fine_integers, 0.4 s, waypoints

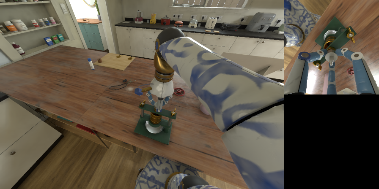R 288 203 217, -1 0 -100, 98 21 -1, 25, tips 0 -21 146, 18 10 145, -17 11 146. Base. Head 20 46. Camera 16 179 557, 66 24 -72, 34 -94 0
28795,20331,21726,-19662,-24412,71,2543,0,-2116,14551,1805,1003,14548,-1725,1075,14560,0,0,0,3490,7996

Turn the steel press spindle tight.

28809,20271,21628,-28444,-13060,146,1040,0,-173,13584,-662,-409,13015,561,-400,13071,4,2,1,3484,7996
